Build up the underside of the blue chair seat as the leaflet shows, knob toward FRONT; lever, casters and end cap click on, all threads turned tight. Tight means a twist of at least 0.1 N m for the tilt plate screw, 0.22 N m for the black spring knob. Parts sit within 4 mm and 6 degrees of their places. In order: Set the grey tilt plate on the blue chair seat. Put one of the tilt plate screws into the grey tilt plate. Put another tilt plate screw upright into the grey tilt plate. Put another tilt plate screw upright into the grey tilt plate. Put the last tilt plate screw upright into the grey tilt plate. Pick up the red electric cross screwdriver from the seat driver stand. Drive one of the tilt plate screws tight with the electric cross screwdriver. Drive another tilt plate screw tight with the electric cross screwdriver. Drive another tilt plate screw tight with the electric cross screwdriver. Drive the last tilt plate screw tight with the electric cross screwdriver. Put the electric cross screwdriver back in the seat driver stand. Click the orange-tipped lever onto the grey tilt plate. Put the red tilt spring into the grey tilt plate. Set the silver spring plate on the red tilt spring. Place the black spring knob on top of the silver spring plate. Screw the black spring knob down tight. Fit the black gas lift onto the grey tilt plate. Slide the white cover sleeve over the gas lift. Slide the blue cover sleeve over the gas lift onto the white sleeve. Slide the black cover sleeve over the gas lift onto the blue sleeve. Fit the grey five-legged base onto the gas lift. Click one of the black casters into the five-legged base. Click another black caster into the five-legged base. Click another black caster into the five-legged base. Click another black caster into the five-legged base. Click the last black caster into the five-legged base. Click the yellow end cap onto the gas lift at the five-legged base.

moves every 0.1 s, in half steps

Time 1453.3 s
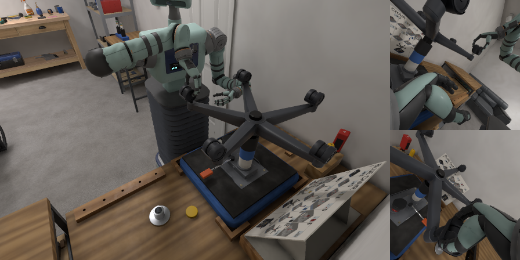C539 R493594428488599495555502417043t512510604i517565605m503566605e418560418 L523640489401509493493500600050t512492605i518429605m503430605e534654580

R491506506495500489500
hold
R499496502
hold
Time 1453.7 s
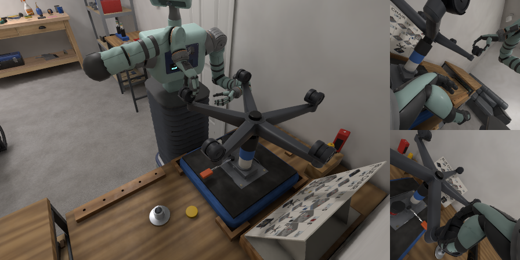C539 R492595428493599493555498417043t512510604i517565605m503566605e416563418 L523640489401509493493500600050t512492605i518429605m503430605e534654580

hold
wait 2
R497498503
hold
hold
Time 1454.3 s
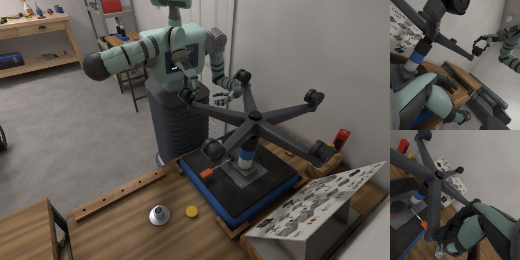C539 R492595428493599493555498417043t512510604i517565605m503566605e416563418 L523640489401509493493500600050t512492605i518429605m503430605e534654580

hold
R499502502496498499500t503532492i500481496m501488497
R497506503494498500500t504536490i500478495m501486496
R493516504496498499500t504536489i500477494
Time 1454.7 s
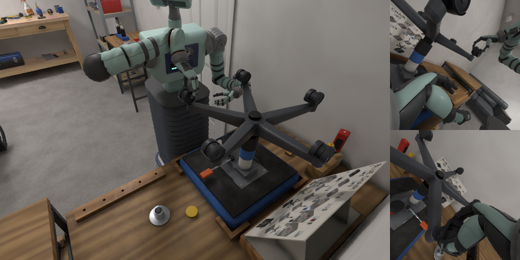C539 R491597428493599490556495417042t512511604i518565605m504566605e416563417 L523640489401509493493500600050t512492605i518429605m503430605e534654580

R489526507
R489528505i499478494
R491528505
R491526505
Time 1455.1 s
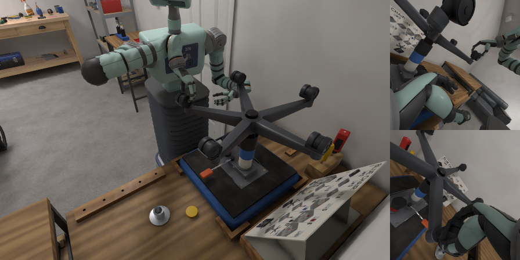C539 R489601429494599489556494418042t510510604i517563605m504565605e413567417 L522640489401509493493500600050t512492605i518429605m503430605e534654580

R493526504t507537489i500480495
R497524503
R499524502t506538489i500479494m500488497
hold
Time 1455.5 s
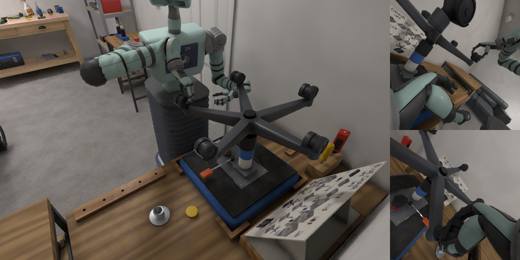C539 R487604430494599488556493418042t510509604i518562605m503564605e412568417 L522640490401509493493500600050t512492605i518429605m503430605e534654580

hold
hold
R509504494503500503500
R514490492
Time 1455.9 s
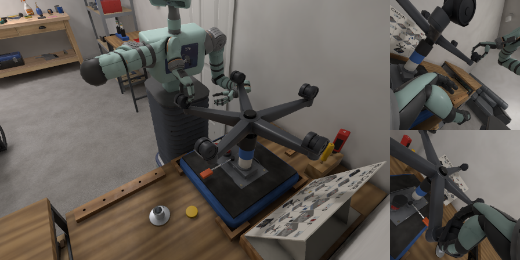C539 R488603430493599489556495417042t510508604i518562605m503563605e412567417 L522640489401509493493500600050t512492605i518429605m503430605e534654580

R519480493
R519474495e518494499
R514474498e515494500
R508480500
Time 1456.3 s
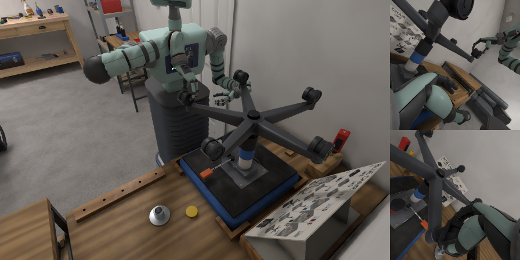C539 R491598428493599490556496417042t510509604i518563605m503564605e415565417 L523640489401509493492500600050t512492605i518429605m503430605e534654580

R502488501
R499492502
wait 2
Rt502520497i499489498m500493498
Rt500499500i500499500m500499500
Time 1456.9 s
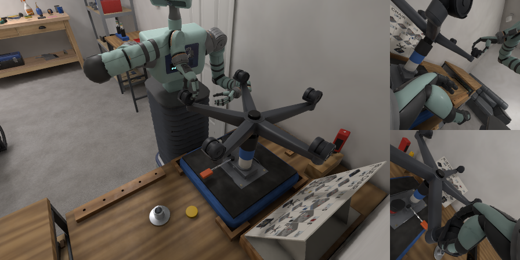C539 R491598428493599490556496417042t510509604i518563605m503565606e416564417 L523640489401509493492500600050t512492605i518429605m503430605e534654580

Ri500501500m500501500
R499496502t500499500i500501500m500501500
Rt500499500i500502500m500502500
Rt500498500i500502500m500502500
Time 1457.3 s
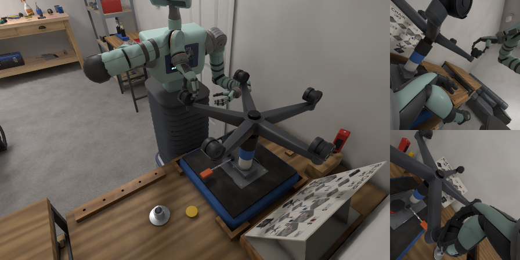C539 R491597428493599490556495417047t510506604i518566605m504567606e416564417 L523640489401509493493500600050t512492605i518429605m503430605e534654580

Rt501494500i500508500m500507500
Rt502490500i500513500m500512500
Rt502492500m500510499
Rt502497500i499506500
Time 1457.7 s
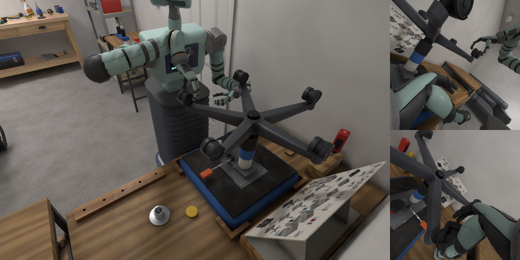C539 R491597428493599490556495417065t511499604i519576606m503576606e416564417 L523640489401509493493500600050t512492605i518429605m503430605e534654580

Rt501501500
hold
hold
Rt500501500
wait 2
R499490502
R499478502
